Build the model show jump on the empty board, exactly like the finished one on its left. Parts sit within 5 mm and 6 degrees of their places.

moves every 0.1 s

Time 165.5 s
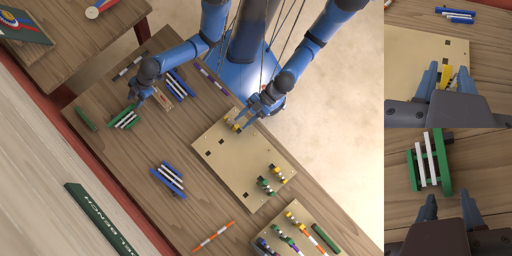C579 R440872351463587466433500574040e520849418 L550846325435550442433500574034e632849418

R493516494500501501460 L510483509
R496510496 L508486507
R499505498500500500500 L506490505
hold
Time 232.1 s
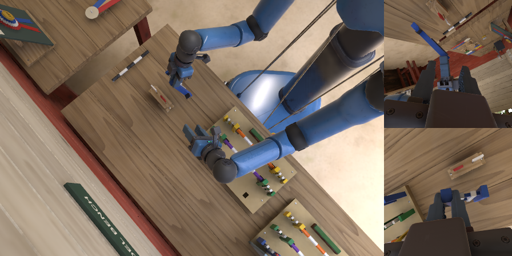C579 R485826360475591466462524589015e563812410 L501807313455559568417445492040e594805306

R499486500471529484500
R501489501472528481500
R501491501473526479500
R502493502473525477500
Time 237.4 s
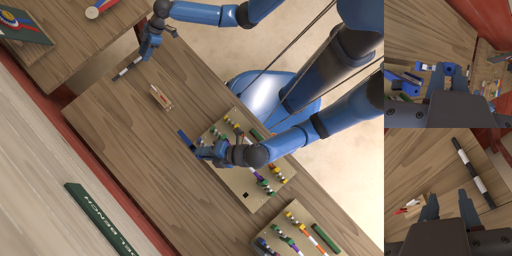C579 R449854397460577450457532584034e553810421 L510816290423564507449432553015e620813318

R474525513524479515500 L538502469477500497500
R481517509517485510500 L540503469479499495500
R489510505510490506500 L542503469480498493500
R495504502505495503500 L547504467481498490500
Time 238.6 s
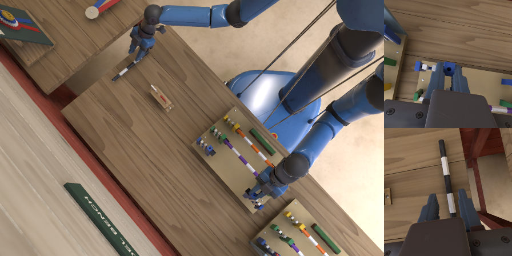C579 R440863401457582461433500574034e545807421 L558827256456581461433500575015e636814329

L501501500
hold
hold
L500503500
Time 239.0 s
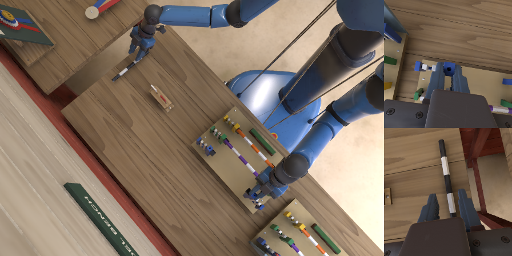C579 R440863401457582461433500574034e545807421 L559827256457582461433500574015e635814329

L500506499
L500507500
L500507500
L500506500
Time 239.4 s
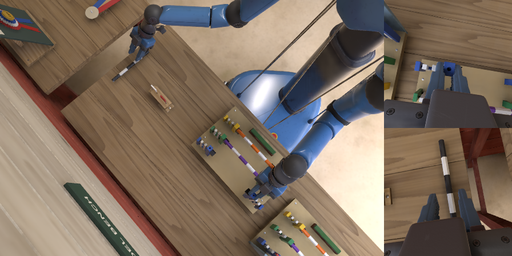C579 R440863401457582461433500574034e545807421 L559830256457582461433500574015e636814329

L500504500
hold
hold
hold
L500503500
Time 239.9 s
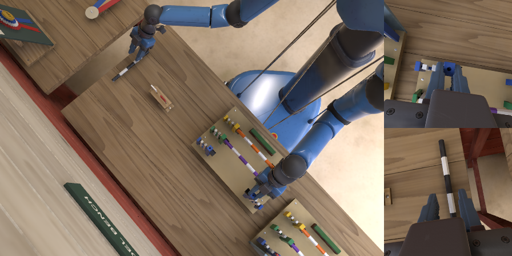C579 R440863401457582461433500574034e545807421 L558832256457582461433500574015e637814330

L501507500
L501507500
L500506500500500500519
L500504500
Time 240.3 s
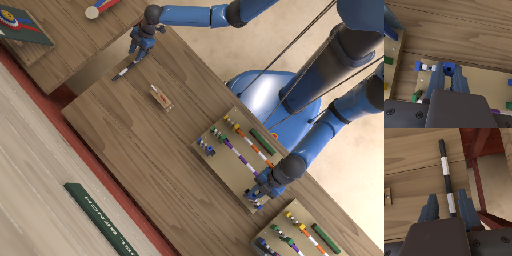C579 R440863401457582461433500574034e545807421 L559835255457582461433500574015e638814331

L500502500
hold
hold
hold
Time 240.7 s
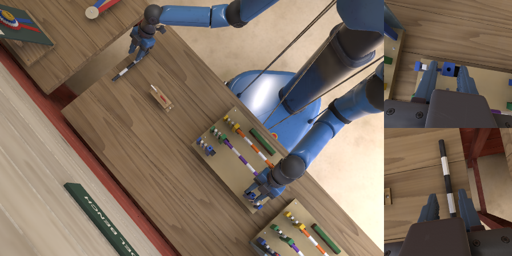C579 R440863401457582461433500574034e545807421 L558835255457582461433500574034e638814331

hold
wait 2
R496508496 L501496501
R491516492 L503492502
R488520490 L504487504
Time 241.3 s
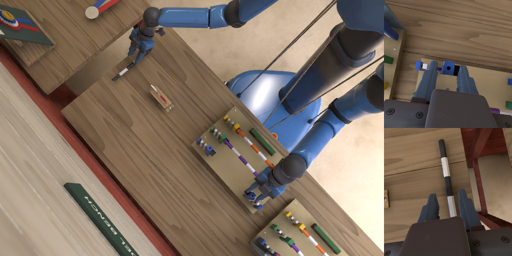C579 R439867399458582461433500574034e542805420 L559833256457582461433500574034e638814331

R487521490 L505482505
R490519491 L506479505
R493515493500500500466 L507480505
R495509496 L506484504
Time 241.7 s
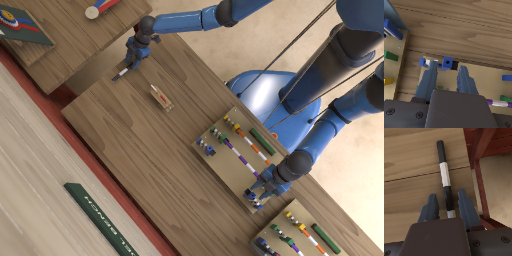C579 R434875395458582461433500574034e535801419 L562825258457582461433500574034e638814331

R497504498 L504489503
L501494502
hold
L500500500
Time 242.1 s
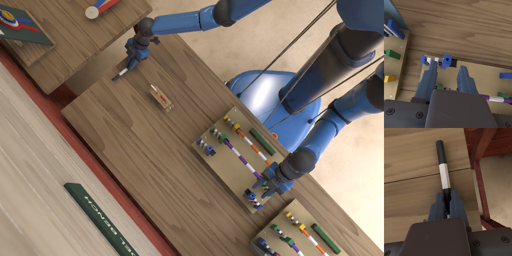C579 R433876395457582461433500574012e533800419 L562822259457582461433500574034e637814330

hold
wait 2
R500495500 L500502509502504500494
R500490500 L498505521504509499500
R502481497500499502500 L497509538508517499500
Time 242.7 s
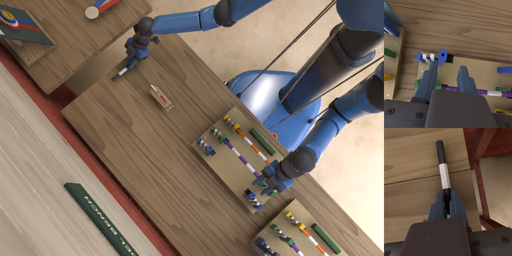C579 R433874395457582461433500574012e534801419 L562823263456583467438498578034e639813331

R505473492500498505500 L496513553512524499500
R514469478500495509500 L496515562514528498500
R524468463499491511500 L497515564514529498500
R530470455499489511500 L498514560514527498500
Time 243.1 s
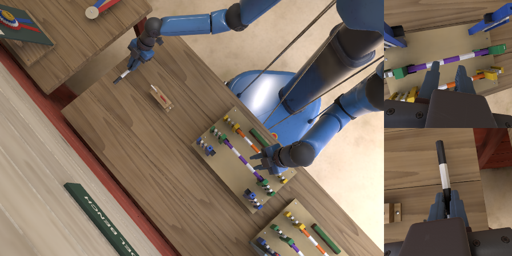C579 R439861386451576458428492569012e547807417 L560830289451587501472483594028e643812335

R532471452499487510500 L498512551512524498500
R533474451498486508500 L499509537509517499500
R533476452498486507500 L499505523506510500500
R535476453499485506500 L499502511503505500500
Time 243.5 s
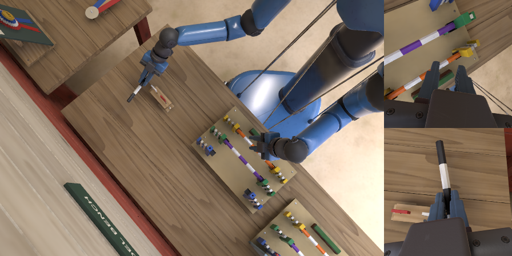C579 R454850365451569447417483554012e560812415 L559834305456586525496470595028e645812334

R537476452499484504500
R538477451499484504500
R539478451499483504500 L501500500
R540479452500482503500
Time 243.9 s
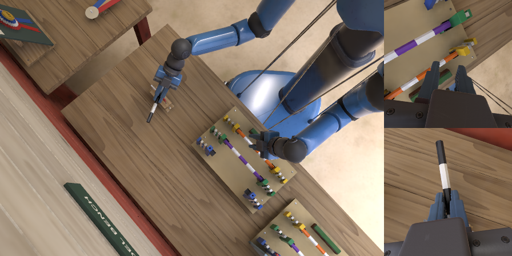C579 R471839344461566436408477533012e566813413 L559834306457586526498470595028e645812334

R540479452500482502500
R541480452500481501500
R542480452501481501500
R542482453502480500500
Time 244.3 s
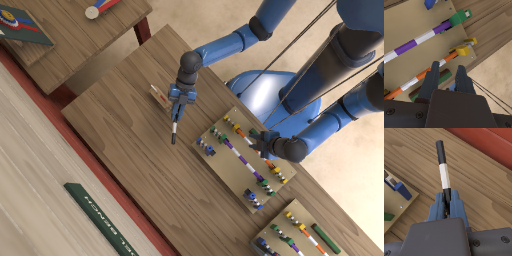C579 R489831323478566428404474506012e566812409 L559834306457586526498470595028e645812334

R543484453502480500500
R543485454503480499500
R542486457504480499500
R540488460504482499500
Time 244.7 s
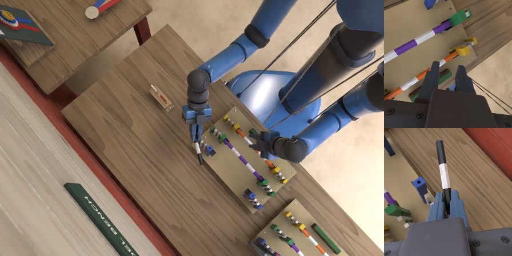C579 R508824304500569428406475476012e562810400 L559834306457586526498470595028e645812334

R537491464504483498500
R536493466505484497500
R535495467507484497500
R535497468509484496500
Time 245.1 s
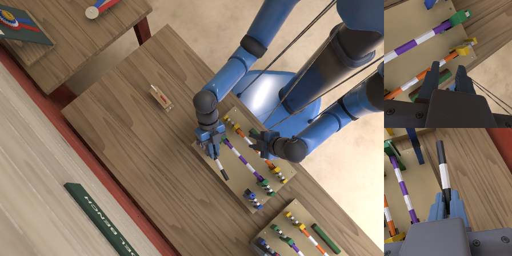C579 R525821289519575436414481452012e557805387 L559834306457586526498470595028e645812334

R535500469509485495500
R531504474509488495500
R524508480509491495500
R515509488507494496500
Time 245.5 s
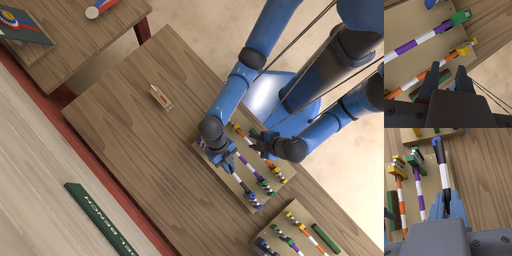C579 R538823277536581453424496435012e555796372 L559834306457586526498470595028e645812334

R507507496505498498500
R502504500502500499500
hold
hold
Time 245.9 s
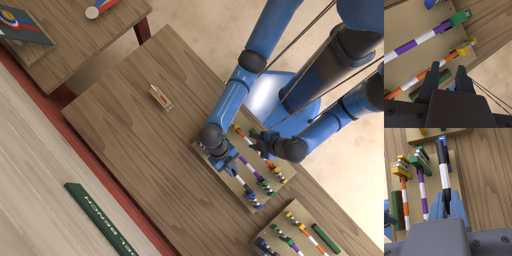C579 R540825276539582457426500433012e554794370 L559834306457586526498470595028e645812334

hold
R499503500
R499507500
R500511500
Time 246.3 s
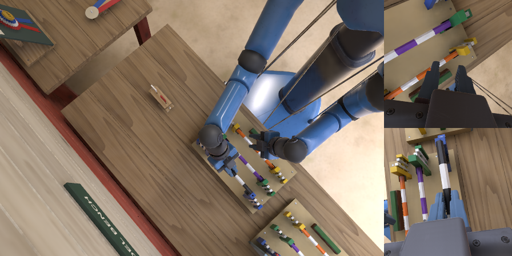C579 R540827276539582457426500433012e554795370 L559834306457586526498470595028e645812334

R500514500
R500517500
R500519500
R500517500
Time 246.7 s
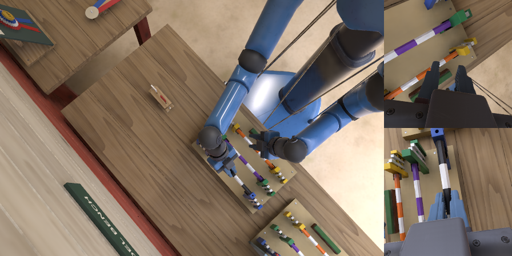C579 R540834276539582457426500433012e555795371 L559834306457586526498470595028e645812334

R500513500
R500509500
R500505500500500500518
R500502500
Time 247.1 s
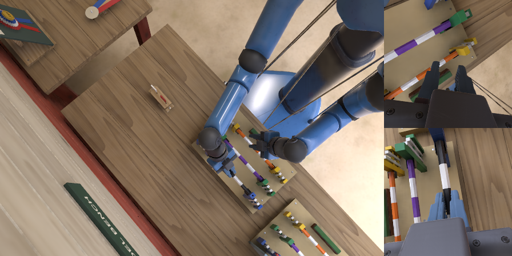C579 R540839276539582457426500433012e555796371 L559834306457586526498470595028e645812334

hold
R500500500
hold
hold
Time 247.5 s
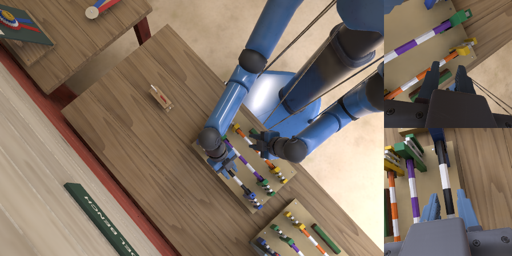C579 R540839276539582457426500433030e555795371 L559834306457586526498470595028e645812334

hold
hold
R499496502
R498491503
R496484505
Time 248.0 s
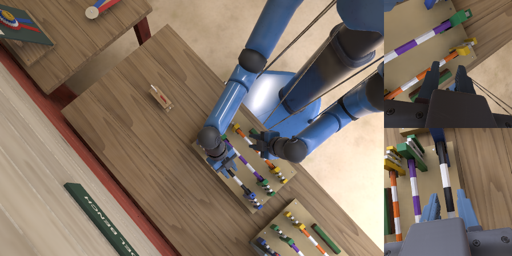C579 R539836277539582457426500433030e555796371 L559834306457586526498470595028e645812334

R494478508500501500500
R491473517500506500500
R489472527500512500500
R489481539500521499500
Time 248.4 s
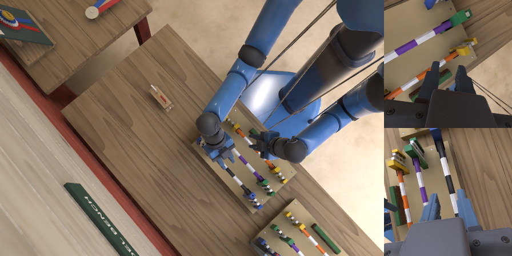C579 R535825285532582452417500444030e555799377 L559834306457586527498469595028e645812334

R490493547500528498500
R490504549501531498500
R490510546501531499500 L499499501
R490516546500532499500 L491499504500501500500
